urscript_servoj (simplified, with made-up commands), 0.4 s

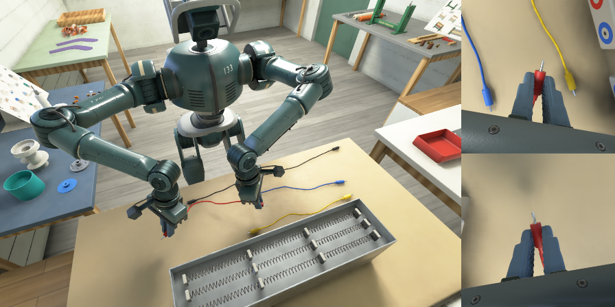R joints 107 47 -115 105 -97 80 -66, 485 -260 82, 16 -22 -96, -82 -57 -1, 12. L joints 106 6 -115 84 -84 79 -49, 492 26 79, 15 22 -96, 83 -56 0, 11. Torso joints 388. Base. Camera 814 -159 696, -66 20 -73, 33 94 -3
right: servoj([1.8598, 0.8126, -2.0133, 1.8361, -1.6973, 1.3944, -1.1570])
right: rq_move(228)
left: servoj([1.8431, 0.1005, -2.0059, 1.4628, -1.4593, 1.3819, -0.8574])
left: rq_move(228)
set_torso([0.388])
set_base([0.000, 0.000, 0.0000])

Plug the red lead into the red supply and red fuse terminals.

right: servoj([1.8518, 0.5762, -1.9461, 1.8069, -1.6666, 1.3503, -1.3528])
right: rq_move(255)
left: servoj([1.9014, 0.3446, -2.0433, 1.6471, -1.5541, 1.2665, -1.2985])
left: rq_move(254)
set_base([0.000, 0.000, 0.0002])
